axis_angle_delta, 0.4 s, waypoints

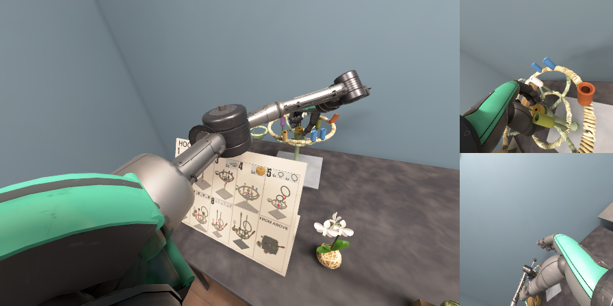R 471 -223 535, 12 99 4, 99 -12 -5, 96, tips 15 -12 123, 21 106 124, 4 106 125, -13 107 122, -28 104 102. L 687 333 201, -7 24 -97, -38 -90 -20, 36, tips 15 -21 124, 24 -72 125, 6 -73 126, -10 -40 66, -22 -39 60. Base. Head 48 28. Camera 152 68 522, 48 66 -57, 73 -67 -15

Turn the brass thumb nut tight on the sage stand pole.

right position: 0.0 0.0 0.0
left position: 0.1 0.0 0.0; rotation: 0.00 0.01 -1.00 1.3; gripper: 2.2; thumb: 0.0 -0.5 0.0; index: 0.0 0.7 0.0; middle: 0.0 0.9 0.0; ring: 0.0 0.0 0.0; little: 0.0 0.0 0.0
base: 0.0 0.0 0.0
head: -0.1 0.0
